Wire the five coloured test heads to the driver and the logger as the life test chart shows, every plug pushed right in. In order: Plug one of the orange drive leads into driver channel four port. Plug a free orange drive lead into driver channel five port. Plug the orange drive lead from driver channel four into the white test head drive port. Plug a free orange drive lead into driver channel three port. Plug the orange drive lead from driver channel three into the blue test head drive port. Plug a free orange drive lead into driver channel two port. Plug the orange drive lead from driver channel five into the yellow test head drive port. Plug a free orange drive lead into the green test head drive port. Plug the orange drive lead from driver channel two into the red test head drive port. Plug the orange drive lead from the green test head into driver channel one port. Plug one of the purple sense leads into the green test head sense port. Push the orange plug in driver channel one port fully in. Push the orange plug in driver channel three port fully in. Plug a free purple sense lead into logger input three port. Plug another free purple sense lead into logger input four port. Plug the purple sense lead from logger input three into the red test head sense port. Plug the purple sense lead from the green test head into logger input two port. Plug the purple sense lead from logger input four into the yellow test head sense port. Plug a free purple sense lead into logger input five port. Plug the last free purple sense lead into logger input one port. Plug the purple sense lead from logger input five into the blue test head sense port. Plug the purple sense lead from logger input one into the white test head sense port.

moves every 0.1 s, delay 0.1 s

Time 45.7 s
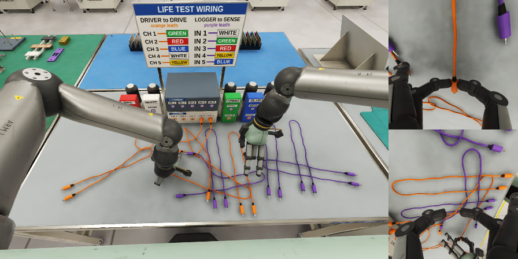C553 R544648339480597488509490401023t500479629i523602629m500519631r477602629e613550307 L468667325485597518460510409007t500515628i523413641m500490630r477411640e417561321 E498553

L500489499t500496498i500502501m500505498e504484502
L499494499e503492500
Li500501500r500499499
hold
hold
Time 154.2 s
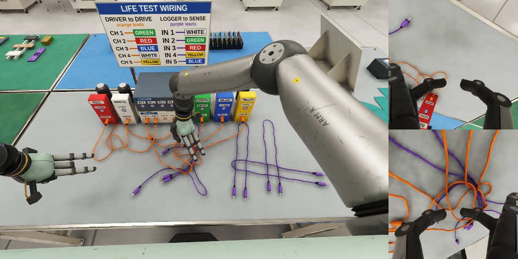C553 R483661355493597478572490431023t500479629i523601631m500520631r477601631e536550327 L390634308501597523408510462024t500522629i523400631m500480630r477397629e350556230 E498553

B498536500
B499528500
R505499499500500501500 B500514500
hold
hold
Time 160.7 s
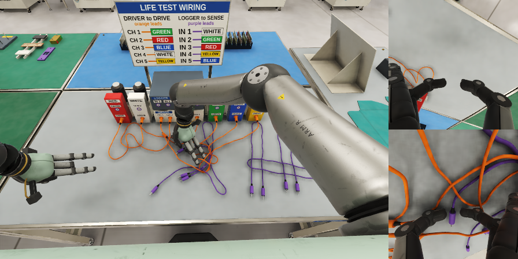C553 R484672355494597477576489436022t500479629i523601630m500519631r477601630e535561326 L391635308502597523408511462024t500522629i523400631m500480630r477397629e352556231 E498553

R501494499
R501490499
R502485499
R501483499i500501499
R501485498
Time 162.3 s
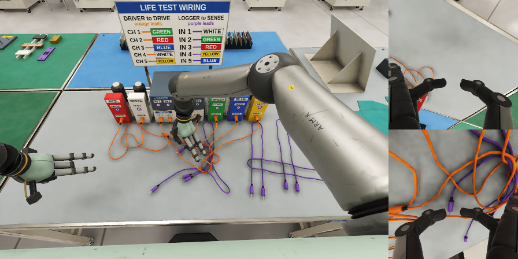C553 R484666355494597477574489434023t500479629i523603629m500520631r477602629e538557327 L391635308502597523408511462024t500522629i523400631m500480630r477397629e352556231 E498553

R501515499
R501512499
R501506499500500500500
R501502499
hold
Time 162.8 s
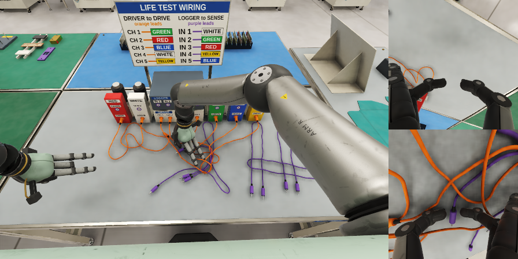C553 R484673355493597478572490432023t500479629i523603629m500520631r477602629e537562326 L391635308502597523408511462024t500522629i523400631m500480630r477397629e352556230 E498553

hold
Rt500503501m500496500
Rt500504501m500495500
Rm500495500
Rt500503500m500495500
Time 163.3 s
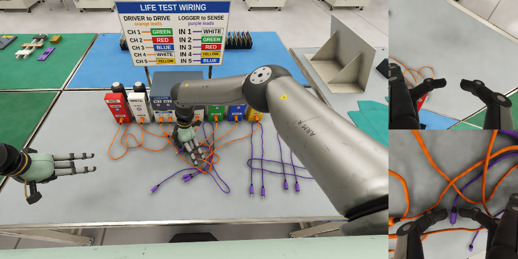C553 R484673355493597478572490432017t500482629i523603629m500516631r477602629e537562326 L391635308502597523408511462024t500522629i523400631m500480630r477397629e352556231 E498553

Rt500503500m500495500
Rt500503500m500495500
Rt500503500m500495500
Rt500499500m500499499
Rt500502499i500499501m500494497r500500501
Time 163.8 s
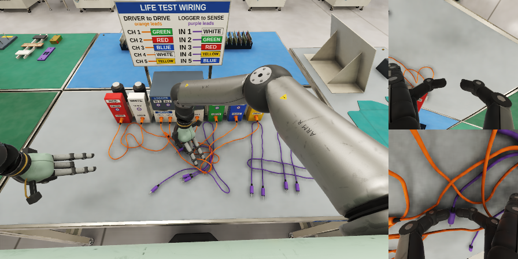C553 R484673355493597478572490432009t500485629i523603629m500511631r477602629e537562326 L391635308502597523408511462024t500522629i523400631m500480630r477397629e352556231 E498553

Rt500506497i500495504m500489494r500497503
Rt500508496i500492507m500487493r500494505
Rr500494505
R501497498i500494505r500494505
R501493498i500493505r500494505
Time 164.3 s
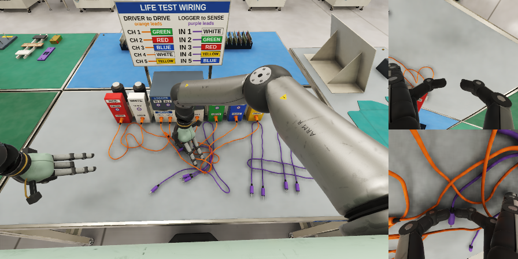C553 R484673355493597478572490432006t500485628i523596635m500509630r477597633e537562326 L391635308502597523408511462024t500522629i523400631m500480630r477397629e352556231 E498553

R501489499m500488493r500493505
R501485499t500508496r500493504
R501483499i500497502r500493504
R501481500i500496502r500493504
R501483499r500493504
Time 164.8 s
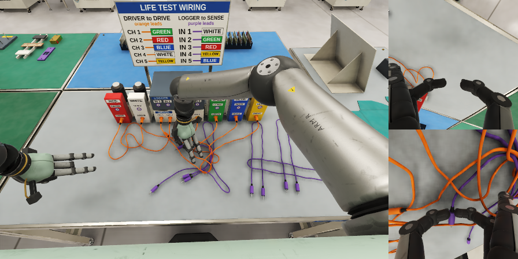C553 R484666355493597478572490432006t500485629i523589640m500509630r477587640e539558327 L391635308502597523408511462024t500522629i523400631m500480630r477397629e352556230 E498553

R501487499i500497502r500493504
R501492498i500496502r500494503
hold
Ri500498501r500497501
Ri500498501
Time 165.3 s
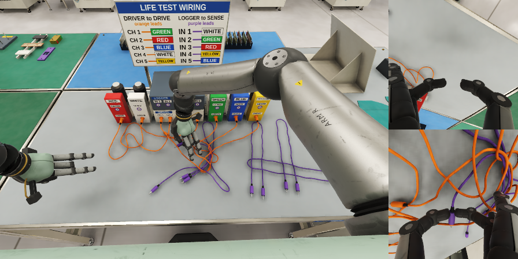C553 R484661355493597478572490432006t500485629i523582643m500509630r477579645e540554328 L391635308502597523408511462024t500522629i523400631m500480630r477397629e352556230 E498553

hold
hold
hold
hold
hold
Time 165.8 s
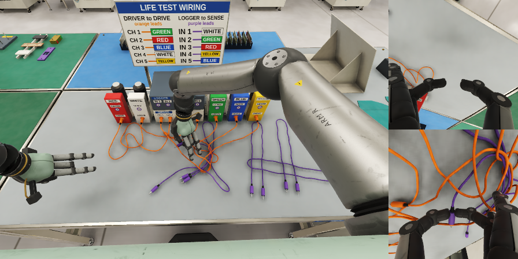C553 R484662355493597478572490432006t500485629i523581644m500509630r477577645e540554327 L391635308502597523408511462024t500522629i523400631m500480630r477397629e352556230 E498553

R504497501t500509495m500485491r500501500
R509493504t500514491m500478485r500502499
R517485505498503498500t500516490m500476482
R522478504496507496500m500475482r500499500
R521476501496516496500t500516489i500499500
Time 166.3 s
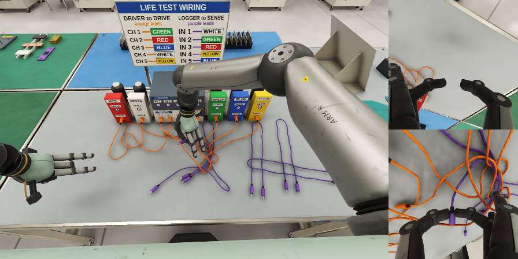C553 R489657357494597476570487430005t500486629i523581644m500509630r477579644e542552328 L391635308502597523408511462024t500522629i523400631m500480630r477397629e352556230 E498553

R518477497496526496500m500475481
R518481495495531497500i500499500
R519483495495532498500t500517489i500498501
R520487495494532498500
R520490496492532499500
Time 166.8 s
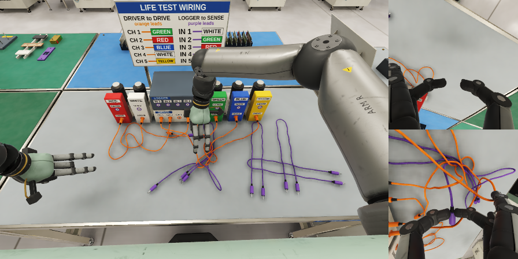C553 R498647356486595473525477406005t500486629i523579645m500509630r477578645e559549329 L391635308502597523408511462024t500522629i523400631m500480630r477397629e352556230 E498553

R521492497492532500500
R522494497492531500500
R523496497492531501500
R524497498493532502500
R524499499494532503500e545514482
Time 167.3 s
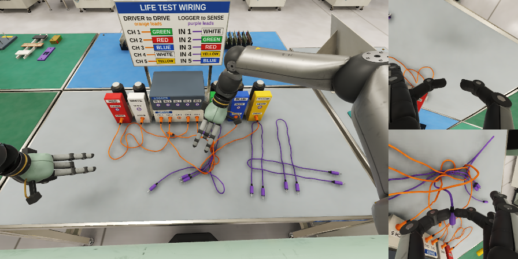C553 R509643355468591473467463413005t500486629i523578645m500509630r477578645e581554325 L391635308502597523408511462024t500522629i523400631m500480630r477397629e352556230 E498553

R523500500496533503500e544513480
R522501504498533501500e540511477
R520502508499532500500
R516503513500533500500
R510505518500532500500
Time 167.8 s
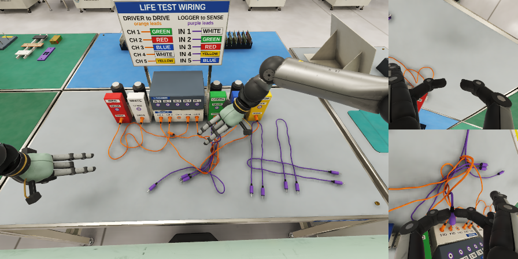C553 R520644358455589494424458450005t500486629i523578645m500509631r477578645e604561314 L390635308502597523408511462024t500522629i523400631m500480630r477397629e352556230 E498553

R505508527500529500500
R501509535500524500500
R500508536501513500500
R499505532501504500500
R500502522
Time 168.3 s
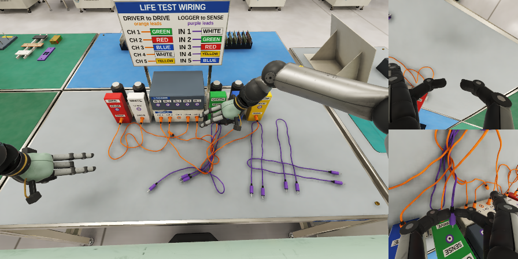C553 R522648376456589512411458485005t500486629i523578645m500509631r477578645e604566313 L390635308502597523408511462024t500522629i523400631m500480630r477397629e352556230 E498553

R501499512
R501499504
hold
R501499499
hold
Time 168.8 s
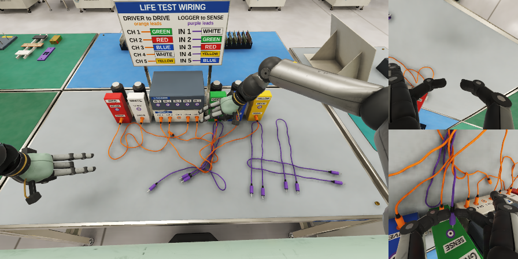C553 R522649381456589512411458485005t500486629i523578645m500509631r477578645e600567316 L390635308502597523408511462024t500522629i523400631m500480630r477397629e352556230 E498553

hold
R501500502499502500500
R501500506499504500500
R500500508499504500500
R500500508499503500500
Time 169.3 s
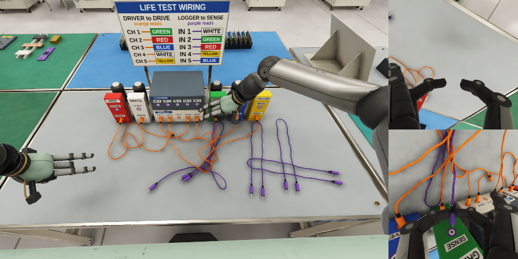C553 R522649383457589513410458489005t500486629i523578645m500509631r477578645e599567317 L390635308502597523408511462024t500522629i523400631m500480630r477397629e352556230 E498553

R500500507
R501499506
R501499505
R501498504
R502497502
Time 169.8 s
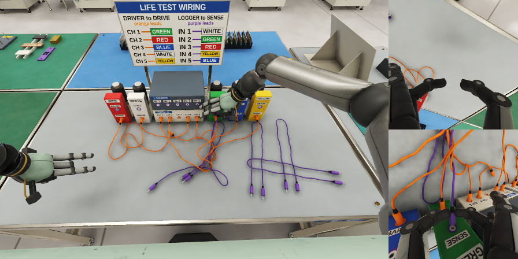C553 R522649387457589513410458491005t500486629i523578645m500509631r477578645e595567318 L390635308502597523408511462024t500522629i523400631m500480630r477397629e352556230 E498553

R503495501
R502496502
R502497504
R502497506501499500500
R502497509501498500500e491493505
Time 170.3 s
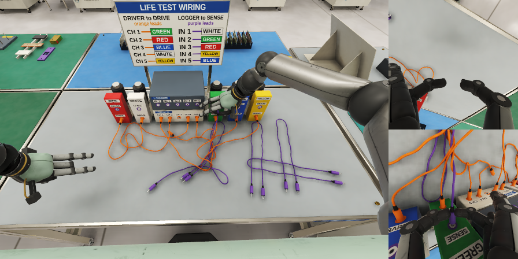C553 R522648388457589513410458490005t500486629i523578645m500509631r477578645e594566319 L390635308502597523408511462024t500522629i523400631m500480630r477397629e352556230 E498553

R501497509502497500500
R501497510503496500500
R501497510
R501497508502499500500
R501497508
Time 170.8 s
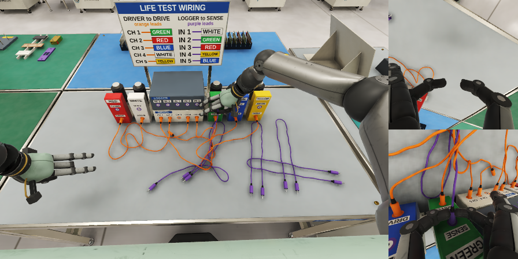C553 R522649391457589511410458485005t500486629i523578645m500509631r477578645e591565321 L390635309502597523408511462024t500522629i523400631m500480630r477397629e352556231 E498553

R501497507
R501497505
R501497502
R501497500
R500497499
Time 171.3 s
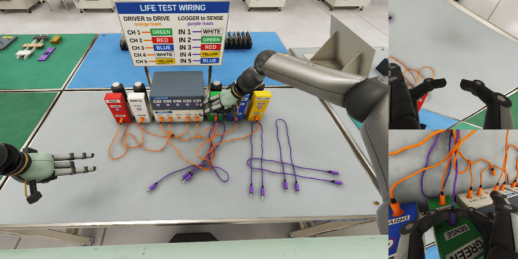C553 R522649390457589512410459484005t500486629i523578645m500509631r477578645e592565321 L390635309502597523408511462024t500522629i523400631m500480630r477397629e352556231 E498553

R500497498
hold
R500498499
hold
L501499499t500501500m500499500
L506500503
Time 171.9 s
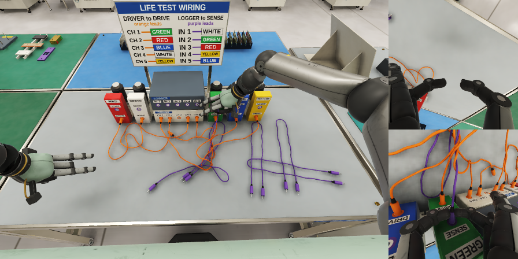C553 R522649390457589513410459484005t500486629i523578645m500509631r477578645e593565320 L390635308502597523408511462024t500522629i523400631m500480630r477397629e352556230 E498553

L512501509500501500500
L521502516501503499500
L529502522501505497500
L536503528502508495500
L541504533502510493500
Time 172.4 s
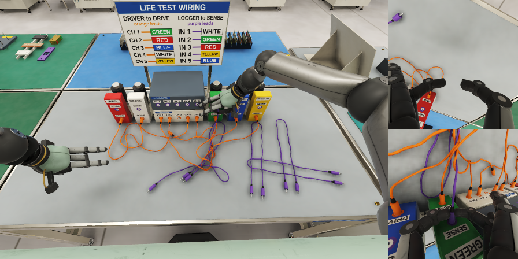C553 R522648390457589513410459484005t500486629i523578645m500509631r477578645e593565320 L401636317506597524406514468025t500522629i523400631m500479630r477397629e352552242 E498553

L543505534502511493500
L543504535503512493500e512490546
L544504535502512492500
L543504535502512492500
L543505535502512492500
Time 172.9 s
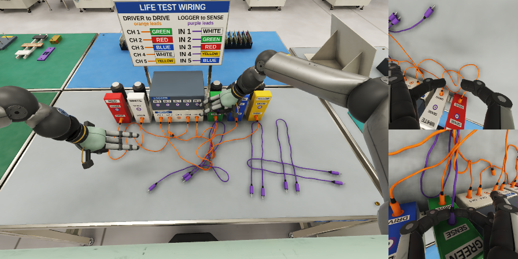C553 R522648390456589513410458484005t500486629i523578645m500509631r477578645e593564320 L425639336524594523404527489025t500522629i523400631m500479630r477397629e357547268 E498553

L543506536501512492500
L542510535500511493500
L541514535501510494500e532506544
L537521536501508494500
L530526538500506496500
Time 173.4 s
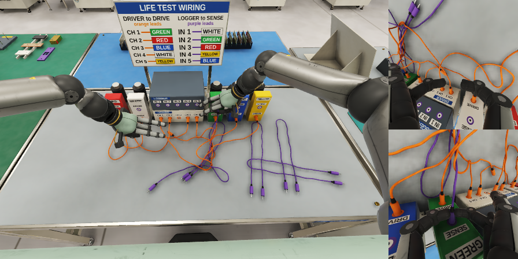C553 R522649389456589513410458484005t500486629i523578645m500509631r477578645e593565319 L448646356540590517409539509025t500522629i523400631m500479630r477397629e371549291 E498553

L517525543500503498500
L507520547
L502515541
L500510532502500500500
L499506521
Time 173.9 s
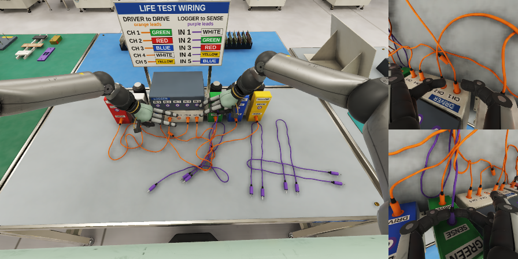C553 R522649389456589513410458484005t500486629i523578645m500509631r477578645e593565319 L455658379544589514410543512025t500522629i523400631m500479630r477397629e390558308 E498553

L499503511
L499501504
hold
hold
L500498499
hold
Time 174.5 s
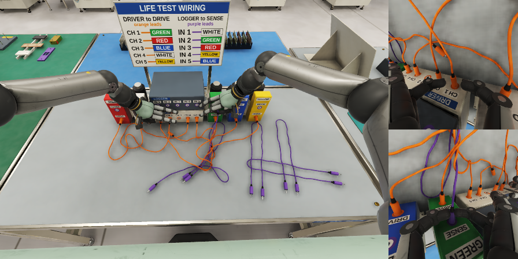C553 R522649389456589513410458484005t500486629i523578645m500509631r477578645e593565319 L455660384544589515410542513025t500522629i523400631m500479630r477397629e394560311 E498553

hold
L499499498
L498499498
hold
hold
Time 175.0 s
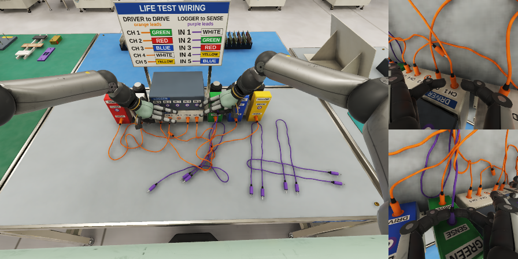C553 R522649389456589513410458484005t500486629i523578645m500509631r477578645e593565319 L455660384544589515410542513025t500522629i523400631m500479630r477397629e394560311 E498553

hold
L502502501
L504506503499500500500
L506510504
L506512503
L506510501e512506505
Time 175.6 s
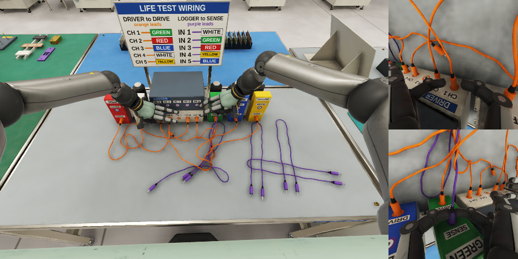C553 R522649389456589513410458484005t500486629i523578645m500509631r477578645e593565319 L456663386544589514410543512025t500522629i523400631m500479630r477397629e397562313 E498553

L504506500e509502503
L502502500
L500501499
hold
hold
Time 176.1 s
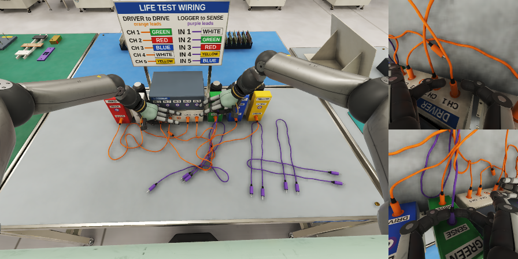C553 R522649389456589513410458484005t500486629i523578645m500509631r477578645e593565319 L458666387544589514410543512025t500522629i523400631m500479630r477397629e400563314 E498553

Lt500498500i500498498m500502500
Lt500494500m500505500
hold
Lm500505500
Lt500497500m500505500
Lt500497500m500505500
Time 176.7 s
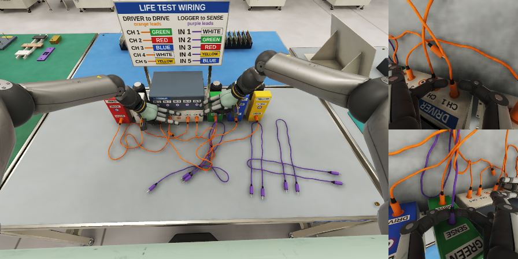C553 R522649389456589513410458484005t500486629i523578645m500509631r477578645e593565319 L458666386544589514410543512016t500517629i523400632m500484630r477397629e400563314 E498553

Lt500497500m500505500
L500499499t500496500m500499500
Lt500498498m500505497
Lt500492494i500500499m500515491r500503502
Lt500487490i500503502m500523484r500506505
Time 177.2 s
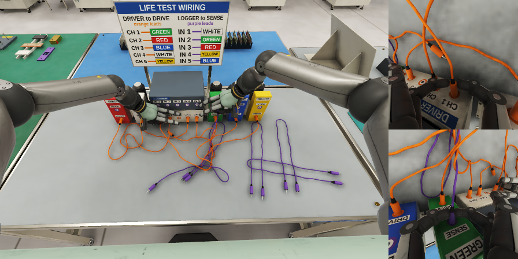C553 R522649389456589513410458484005t500486629i523578645m500509631r477578645e593565319 L458666387544589514410542512010t500515630i523400632m500487631r477397629e400563314 E498553

Lt500486490i500505504m500524483r500506505
Lt500485491i500505504m500524484r500506505
L499496498i500503502r500506505
L499495498i500502502r500507505
L499496498i500502501r500507505
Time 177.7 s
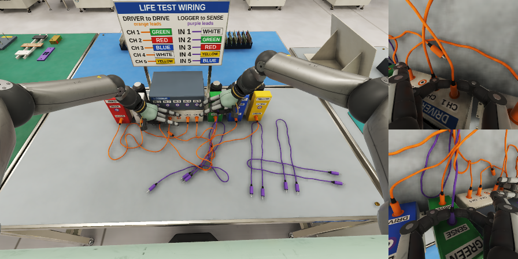C553 R522649389456589513410458484005t500486629i523578645m500509631r477578645e593564319 L458666386544589514410543512006t500513628i523409639m500490629r477405636e400563314 E498553

hold
Lt500485490r500504502
hold
hold
L500497496r500504502
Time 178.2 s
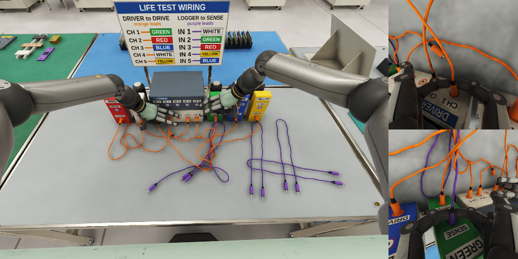C553 R522649389456589513410458484005t500486629i523578645m500509631r477578645e593564319 L458666386544589514410543512006t500514628i523415643m500490630r477414641e400563314 E498553

L500497494m500523483r500505503
L500498492
L500498490
L500498487
L500499484
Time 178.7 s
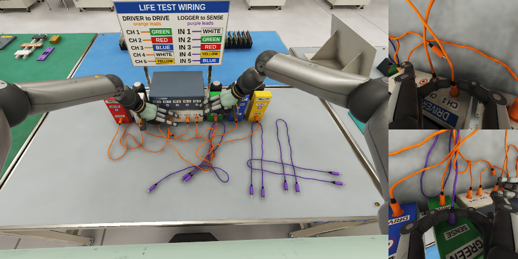C553 R522649389456589512410458484005t500486629i523578645m500509631r477578645e593564318 L458665385544589515410542512006t500514628i523415643m500490630r477418644e398562313 E498553

L501499483
L500498488
Rt500518487m500475482 L500500488
L500500487
L501500487
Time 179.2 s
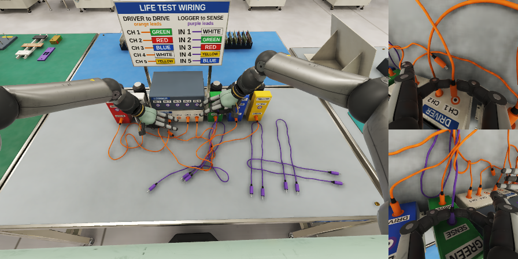C553 R522649389456589513410458484005t500486629i523578645m500509631r477578645e593565319 L458665379544589515410542512006t500513628i523415643m500490630r477419644e394562311 E498553

L500499489
L500499493
hold
hold
Rt500514491m500480487 L500496495
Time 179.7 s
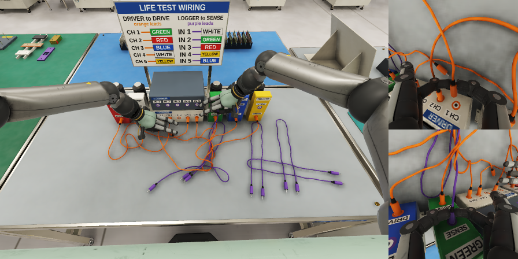C553 R522649389456589513410458484005t500486630i523578645m500509631r477578645e593565319 L458665375544589515410542512006t500513627i523415643m500490630r477419644e391562309 E498553

R501498498t500505497m500492496 L499493490t500486492
R502494495t500499500m500499500 L497488483
R504489490m500501500 L495485476
R506484481t500499499 L491484468
R506479473i500504498m500503500r500505498 L486486461e473490478
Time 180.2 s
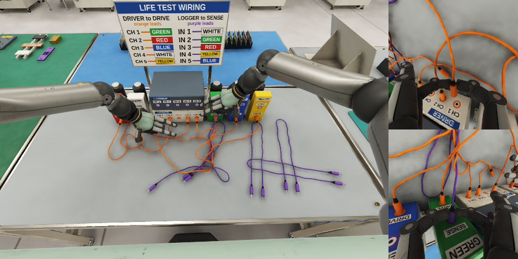C553 R523647387456589513410458484006t500485630i523578645m500509632r477578645e596564318 L457661368544589515410542512006t500513628i523415643m500490630r477419644e385559304 E498553

R501479462t500496500i500514492m500507500r500513493 L482491457e472491474
R493480455500499500500t500493499i500514492m500509499r500514492 L478496456e472496471
R478486462500494498500i500513492m500508499r500514492 L478499457e474498469
R465492474500487495500t500497500i500512491r500511492 L480501459
R455498486501481493500t500499500i500510492r500510493 L484501467
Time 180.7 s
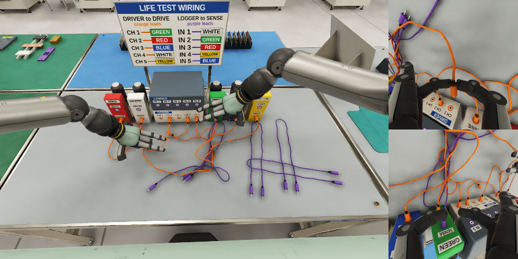C553 R520637369457589512411460481020t500480629i523592638m500517631r477592637e606561313 L446657347544589515410542513006t500513628i523415643m500490630r477419644e368555289 E498553

R454503496503479493500 L488501475
R455505501504477493500i500504497r500505495 L493500481
R457506503504477493500 L497499486
R458508505505477493500i500501499r500504496 L498499490
R458510508506477494500r500502498 L498499493m500524482
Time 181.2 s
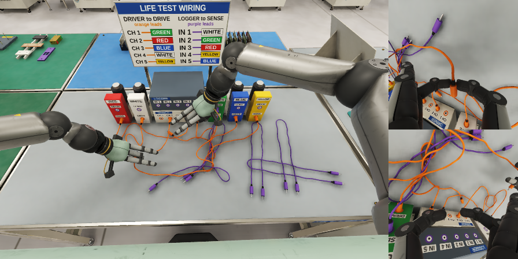C553 R496639366467594501421473444023t500479629i523603629m500520630r477599633e581557325 L441658333544589515410542513006t500513628i523415643m500490630r477419644e362556278 E498553

R459515510507478494500
R462520512507479495500
R470527512506484497500r500502498
R477533510504491499500i500503498
R486532507502496500500
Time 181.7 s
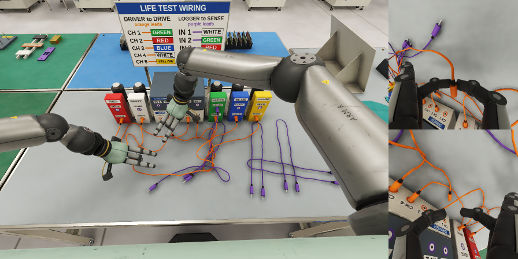C553 R475649372477597501448488416023t500479629i523599632m500520630r477597634e549558328 L441658332544589515410542513006t500513628i523415643m500490630r477419644e362556276 E498553

R494526504i500504496r500503497
R498519502i500502498
R500511501
R501504499r500505496
hold
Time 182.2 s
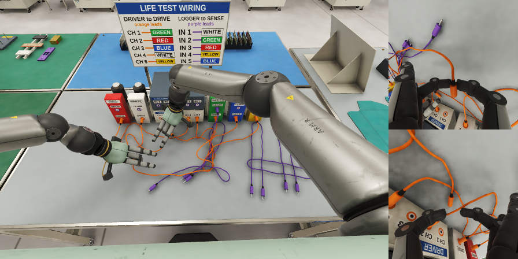C553 R470662375477597501451489414023t500479629i523602629m500520630r477595636e537566325 L441658332544589515410542513006t500513628i523415643m500490630r477419644e361556276 E498553

hold
Rr500504496
Rr500503497
Rr500503497 L501499499
L502499499
hold
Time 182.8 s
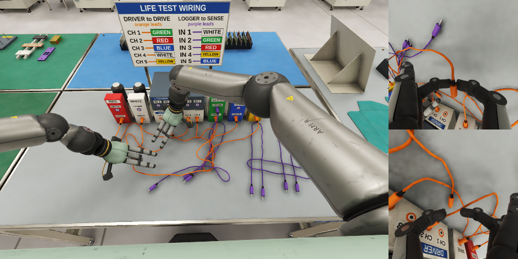C553 R470663375477597501451489414023t500479629i523603629m500520630r477599632e537566325 L441658332544589515410542513006t500513628i523415643m500490630r477419644e362556276 E498553

hold
hold
R501507498500501500500
R501515498500502500500
R501519498500502500500
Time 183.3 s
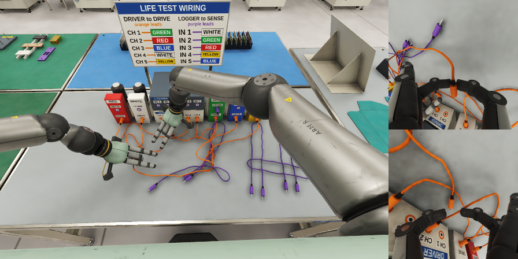C553 R470665375477597501450489414023t500479629i523603629m500520630r477599632e537567325 L441658332544589515410542513006t500513628i523415643m500490630r477419644e362556277 E498553

R502519498
R501516498
R501510499
R501505498m500500501
hold
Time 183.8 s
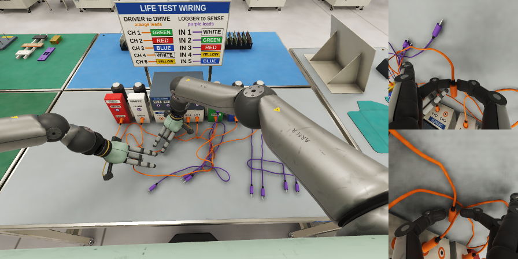C553 R470673375477597502449489415023t500479629i523603629m500519629r477599632e533572323 L441658332544589515410542513006t500513628i523415643m500490630r477419644e362556277 E498553

Rt500502500m500500501 Lt500487493m500524481
Rt500505500m500496501
hold
Rt500504500
Rt500503500m500501501
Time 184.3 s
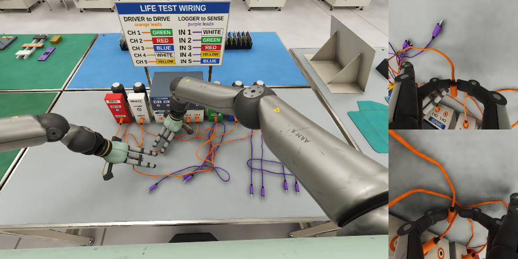C553 R469673375477597502449489415016t500482629i523603629m500517629r477599632e533573323 L441658332544589515410542513006t500513628i523415643m500490629r477419644e362556277 E498553

Rt500499499m500499500r500503497
Rt500501499i500497503m500495499r500501499
Ri500494505r500499500
Rt500502499i500494505m500495499r500499501
hold
